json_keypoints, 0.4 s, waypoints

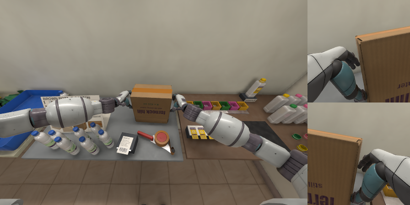R 694 -145 933, 40 35 -85, 92 -21 34, 85, tips 18 6 153, 32 112 154, 9 111 155. L 727 171 934, 31 -43 -85, -94 -2 -33, 84, tips 18 -6 153, 32 -111 154, 9 -110 155. Base. Head 0 46. Camera 132 0 1532, 70 0 -72, 0 -100 0
{"right": {"points": [646.4, -187.9, 1035.1, 646.0, -134.6, 915.5, 741.9, -156.2, 951.3], "thumb": [18.4, 6.1, 153.2], "index": [31.8, 111.6, 153.9], "middle": [8.9, 110.7, 154.6]}, "left": {"points": [690.2, 222.5, 1035.6, 677.9, 170.2, 916.3, 776.3, 171.8, 951.2], "thumb": [18.4, -6.1, 153.1], "index": [32.2, -111.4, 154.0], "middle": [8.7, -110.5, 154.6]}, "base": [0.0, 0.0, 0.000], "head": [0.001, 0.799]}

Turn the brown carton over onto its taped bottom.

{"right": {"points": [673.2, -188.7, 1068.3, 647.0, -128.0, 954.8, 750.6, -149.6, 969.7], "thumb": [30.2, 2.7, 153.0], "index": [38.4, 108.3, 155.0], "middle": [8.8, 110.6, 154.6]}, "left": {"points": [714.1, 215.8, 1068.4, 675.9, 161.5, 955.0, 781.8, 162.0, 969.5], "thumb": [29.5, -2.6, 153.1], "index": [38.7, -108.3, 154.9], "middle": [8.7, -110.7, 154.6]}, "head": [0.004, 0.800]}
